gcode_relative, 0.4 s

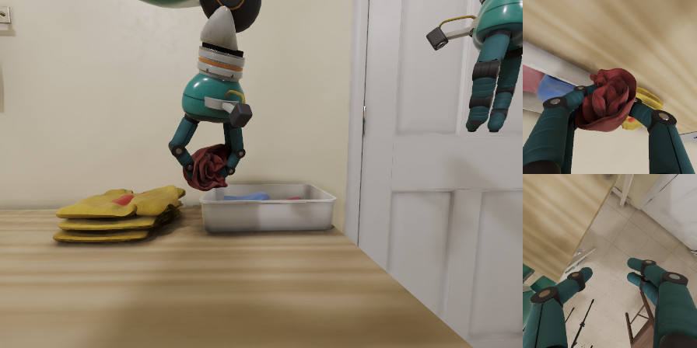R 492 -295 997, 5 9 -99, 65 -76 -4, 49, tips 0 -34 145, 12 33 147, -12 33 147. L 550 92 920, 36 24 -90, -57 82 -1, 20, tips 0 19 145, 12 -20 147, -12 -16 147. Base. Head 0 6. Camera 185 0 951, 99 0 -10, 0 -100 0

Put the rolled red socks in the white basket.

T1 G91 G1 X0.0 Y0.0 Z0.0 A0.0 B0.0 C0.0 S49.6
T2 G91 G1 X33.7 Y-36.1 Z3.4 A0.5 B-0.4 C-7.9 S18.5
